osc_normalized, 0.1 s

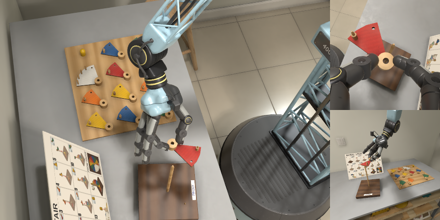R 677 -55 320, 3 67 -74, 100 0 4, 22, tips 0 -22 175, 30 99 175, 0 23 177, -30 99 175. Camera 987 344 1433, -27 -39 -88, -88 47 6

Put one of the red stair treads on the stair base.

[0.005, 0.009, -0.003, 0.000, 0.001, 0.047, 0.91, 0.000, 0.000, 0.000, 0.000, 0.000, 0.000, 0.000, 0.000, 0.000, 0.000, 0.000, 0.000]
